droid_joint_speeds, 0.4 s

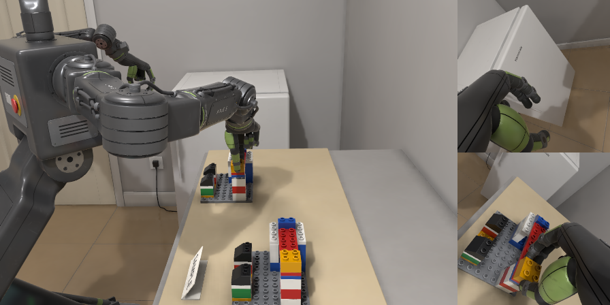R joints 85 104 -92 129 104 -47 -29, 329 -339 912, 4 3 -100, 68 73 5, 26, tips 15 23 124, 23 64 125, 6 64 125, -10 43 56, -22 42 51. L joints 88 82 -80 132 66 -73 53, 418 302 972, 0 1 -100, -100 -1 0, 42, tips 15 -18 124, 23 -75 125, 6 -75 125, -10 -40 66, -22 -39 59. Torso joints 374. Base. Camera -263 -1088 1312, 56 74 -36, 78 -62 -5

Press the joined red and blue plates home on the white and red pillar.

[0.00, 0.00, 0.00, -0.01, 0.01, 0.00, -0.02, 0.89, 0.000, 0.000, 0.000, 0.000, 0.000, 0.000, 0.000, 0.000, 0.000, 0.000, 0.000, 0.000, 0.000, 0.000, 0.000, 0.00, 0.00, 0.00, 0.00, 0.00, 0.00, 0.00, 0.57, 0.000, 0.000, 0.000, 0.000, 0.000, 0.000, 0.000, 0.000, 0.000, 0.000, 0.000, 0.000, 0.000, 0.000, 0.000, 0.000, 0.000, 0.000, 0.000]
